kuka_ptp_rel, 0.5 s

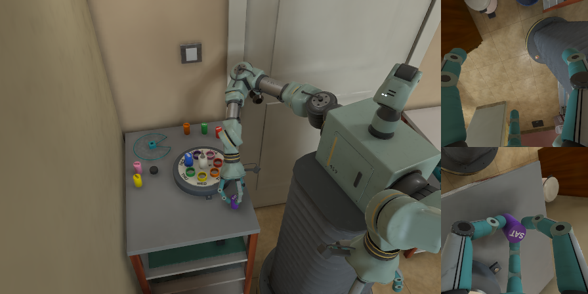R joints 69 75 -97 131 92 -49 36, 351 -225 862, 16 53 -84, 84 38 39, 27, tips 0 -23 145, 17 10 144, -18 11 145. L joints -14 130 41 115 -82 110 -80, 337 301 1220, 0 0 -100, 0 -100 0, 142, tips 0 82 147, 71 -41 147, -71 -41 147. Torso joints 373. Base. Camera 725 472 1930, -29 -64 -71, -91 41 0

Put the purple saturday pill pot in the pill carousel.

R: PTP_REL {A1 6.59, A2 4.76, A3 3.16, A4 2.80, A5 9.45, A6 -7.67, A7 3.40}
R: GRIP(11.7)
L: PTP_REL {A1 0.05, A2 -0.01, A3 0.01, A4 0.05, A5 0.01, A6 0.01, A7 0.03}
